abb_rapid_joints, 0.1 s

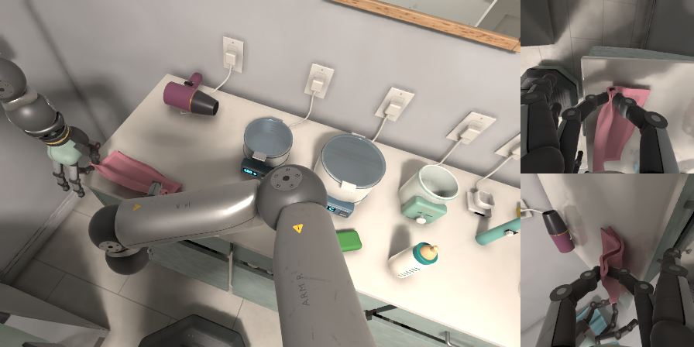R joints 80 -18 -112 98 -73 -67 16, 441 219 57, 74 35 -58, -62 -1 -79, 1, tips 0 -14 145, 23 85 142, 0 5 146, -23 85 143. L joints 103 76 -119 112 -67 -8 -57, 456 432 43, 14 1 -99, 99 -1 14, 2, tips 0 16 144, 23 -78 145, 0 -4 146, -23 -78 145. Torso joints 773. Camera 191 -85 704, 54 10 -84, 33 -94 10
T_ROB_R: MoveAbsJ [80.0,-17.8,-112.4,98.1,-73.4,-66.9,16.5], vmax, fine, tool0;
T_ROB_R: g_MoveTo 0.6;
T_ROB_R: Set_thumb [0.0,-13.5,144.9];
T_ROB_R: Set_index [23.0,85.2,142.4];
T_ROB_R: Set_middle [0.0,4.8,145.7];
T_ROB_R: Set_ring [-23.0,84.6,142.8];
T_ROB_L: MoveAbsJ [102.7,76.1,-119.3,111.8,-66.7,-8.3,-57.0], vmax, fine, tool0;
T_ROB_L: g_MoveTo 2.4;
T_ROB_L: Set_thumb [0.0,16.2,144.4];
T_ROB_L: Set_index [23.0,-77.5,145.0];
T_ROB_L: Set_middle [0.0,-3.9,146.2];
T_ROB_L: Set_ring [-23.0,-77.5,145.0];
Set_torso [772.9];

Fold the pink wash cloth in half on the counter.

T_ROB_R: MoveAbsJ [80.9,-15.8,-105.6,100.1,-80.0,-65.8,16.8], vmax, fine, tool0;
T_ROB_R: g_MoveTo 0.0;
T_ROB_R: Set_thumb [0.0,14.2,130.2];
T_ROB_R: Set_index [23.0,88.8,139.8];
T_ROB_R: Set_middle [0.0,-31.4,119.7];
T_ROB_R: Set_ring [-23.0,88.5,140.0];
T_ROB_L: MoveAbsJ [106.6,77.1,-116.0,113.2,-70.9,-7.1,-55.7], vmax, fine, tool0;
T_ROB_L: g_MoveTo 0.3;
T_ROB_L: Set_thumb [0.0,-10.7,130.0];
T_ROB_L: Set_index [23.0,-78.1,145.2];
T_ROB_L: Set_middle [0.0,33.0,118.1];
T_ROB_L: Set_ring [-23.0,-78.1,145.2];
Set_torso [773.8];
